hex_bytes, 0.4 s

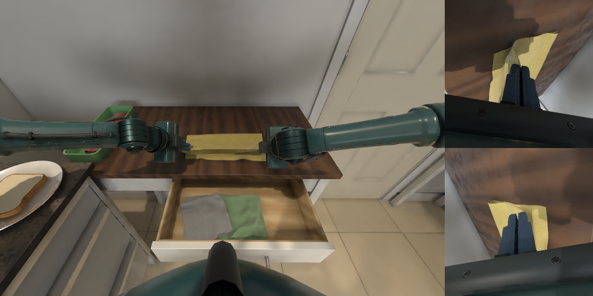R 149 389 427, 1 71 70, 0 70 -71, 2. L -121 387 437, 38 71 60, 0 -65 76, 2. Base. Head 0 42. Camera 1280, 0 67 74, 100 0 0

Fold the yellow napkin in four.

8008E481E8267FC803F9481072782D7E27FC809F95800800800800800
